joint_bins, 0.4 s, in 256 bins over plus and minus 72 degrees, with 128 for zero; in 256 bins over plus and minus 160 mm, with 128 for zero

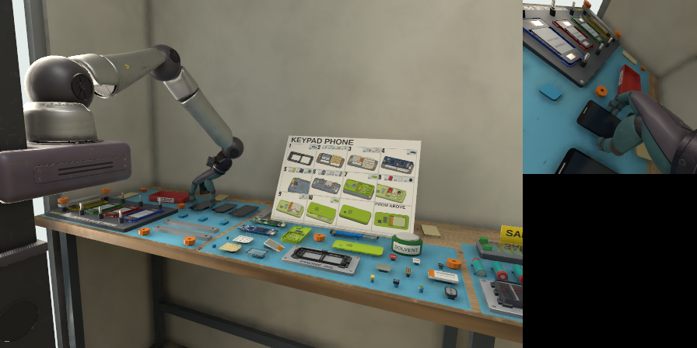R joints -7 74 -23 68 -112 -67 42, 598 57 815, 0 0 -100, -5 100 0, 51, tips 15 14 125, 24 79 125, 6 79 125, -10 40 62, -21 39 57. Torso joints 765. Base. Camera -368 -639 1130, 89 43 -17, 44 -90 2

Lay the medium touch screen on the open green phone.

128 127 128 129 128 128 128 95 128 128 128 128 127 128 128 128 128 128 129 126 128 129 127 128 128 128 128
